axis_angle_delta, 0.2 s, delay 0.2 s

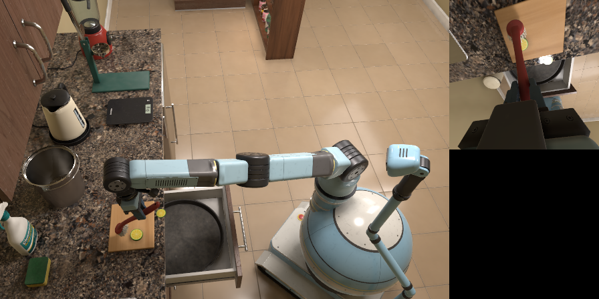R 595 729 1095, -16 -8 -98, 67 -74 -5, 24. Camera 19 1040 2237, 36 -49 -79, -78 -62 2

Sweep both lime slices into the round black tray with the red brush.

position: 0.1 0.0 -1.1; rotation: -0.54 0.84 -0.03 1.1; gripper: 0.0
